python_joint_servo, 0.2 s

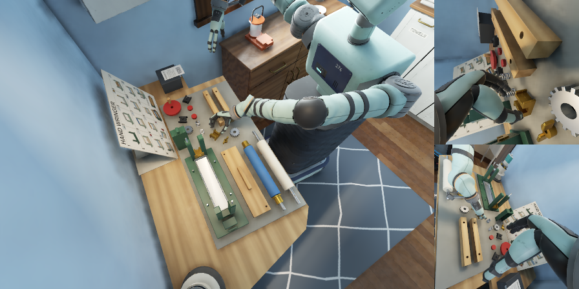R joints 81 103 -48 113 138 -78 17, 450 -309 315, 0 0 -100, 77 64 0, 81, tips 13 -10 103, 18 89 104, 3 90 105. L joints 112 18 -116 88 46 -51 73, 574 -80 56, 59 27 -76, -43 90 0, 43, tips 13 -12 105, 18 -67 106, 3 -67 105. Torso joints 214. Base. Camera 740 396 875, -14 -43 -89, -91 41 -6
right.servo_j([1.407, 1.804, -0.837, 1.975, 2.410, -1.357, 0.301])
right.gripper.move(0.081)
right.move_thumb(0.013, -0.010, 0.103)
right.move_index(0.018, 0.089, 0.104)
right.move_middle(0.003, 0.090, 0.105)
left.servo_j([1.956, 0.311, -2.021, 1.528, 0.805, -0.898, 1.271])
left.gripper.move(0.043)
left.move_thumb(0.013, -0.012, 0.105)
left.move_index(0.018, -0.067, 0.106)
left.move_middle(0.003, -0.067, 0.105)
torso.move(0.214)
base.move(0.000, 0.000, 0.000)

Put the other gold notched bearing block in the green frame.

right.servo_j([1.408, 1.804, -0.836, 1.974, 2.411, -1.359, 0.302])
left.servo_j([1.937, 0.272, -2.043, 1.496, 0.800, -0.925, 1.315])
left.move_index(0.018, -0.068, 0.106)
left.move_middle(0.004, -0.067, 0.106)
